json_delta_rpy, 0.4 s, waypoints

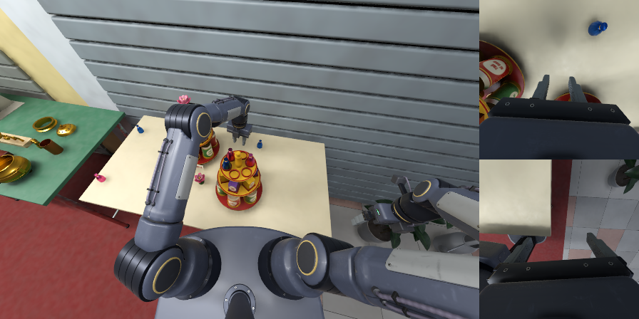R 177 -441 220, 0 0 -100, -7 -100 0, 110. L 606 -2 123, 1 0 -100, -40 -92 0, 38. Base. Head 0 56. Camera 43 -5 795, 56 0 -83, 0 -100 0

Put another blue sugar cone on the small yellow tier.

{"right": {"position": {"x": -0.2, "y": 1.4, "z": 0.6}, "rotation": {"roll": -0.1, "pitch": 0.0, "yaw": 0.0}}, "left": {"position": {"x": 0.0, "y": 1.4, "z": 0.1}}, "base": {"forward": 36.2, "left": 76.4, "turn_left": -11.1}}
